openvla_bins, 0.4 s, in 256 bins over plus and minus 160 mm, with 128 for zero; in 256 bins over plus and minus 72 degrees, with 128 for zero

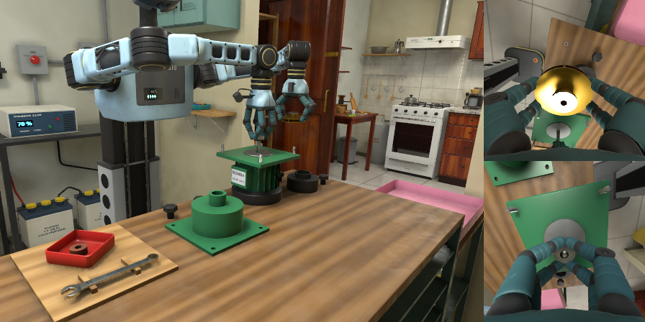R 51 -77 1006, -3 97 25, -57 -22 79, 0, tips 20 -6 129, 19 8 130, -19 7 129, -19 -7 130. L 177 -146 1172, -3 97 25, 86 15 -48, 63, tips 19 39 123, 19 -41 126, -19 -40 126, -19 38 125. Base. Camera 1253, 3 -97 -25

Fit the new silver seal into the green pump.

128 150 134 128 128 128 0 128 128 128 128 128 128 128 128 128 128 128 128 128 128 128 128 128 128 111 128 128 128 128 128 128 129 128 128 128 128 128 128 128 128
